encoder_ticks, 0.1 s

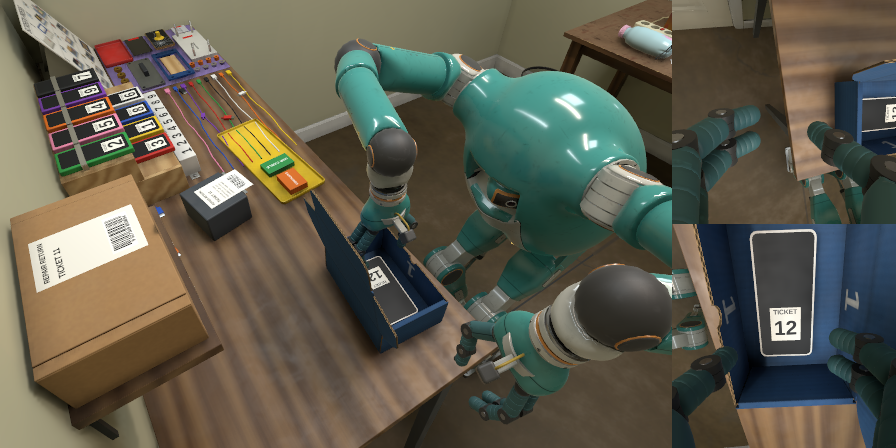R joints 144 33 -85 78 114 -90 76, 496 72 113, 0 0 -100, 100 0 0, 71, tips 0 -46 145, 12 43 146, -12 43 146. L joints 145 98 -90 91 -65 91 -68, 537 363 196, 23 -23 -95, -10 -97 21, 37, tips 0 27 145, 12 -26 147, -12 -26 147. Torso joints 316. Base. Camera 786 471 739, -29 -60 -75, -89 46 -2
3685,2421,1080,2938,3344,1019,2907,71,0,-46,145,12,43,146,-12,43,146,3701,3162,1025,3083,1313,3081,1277,37,0,27,145,12,-26,147,-12,-26,147,316,0,0,2048

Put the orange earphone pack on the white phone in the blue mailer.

3681,2521,1086,3036,3346,1000,2901,68,0,-44,145,12,41,146,-12,41,146,3701,3162,1025,3084,1313,3082,1277,37,0,28,146,12,-27,147,-12,-27,147,316,0,0,2048
